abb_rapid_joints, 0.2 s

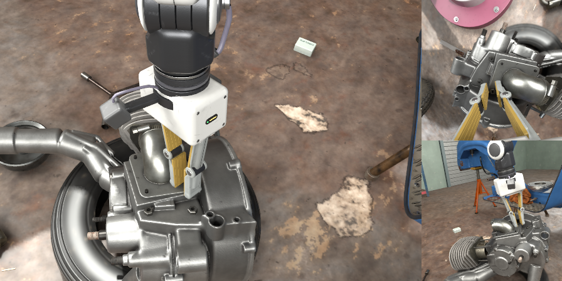R joints 37 102 67 -32 17 42, 355 -310 338, -15 -8 -99, 74 65 -16, 18. Camera 24 -275 871, 60 -11 -79, -4 -99 10
MoveAbsJ [37.4,102.3,67.4,-31.5,16.8,42.1], vmax, fine, tool0;
g_MoveTo 17.9;

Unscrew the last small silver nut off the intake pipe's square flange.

MoveAbsJ [36.9,102.3,67.6,-34.7,16.3,60.8], vmax, fine, tool0;
g_MoveTo 27.8;
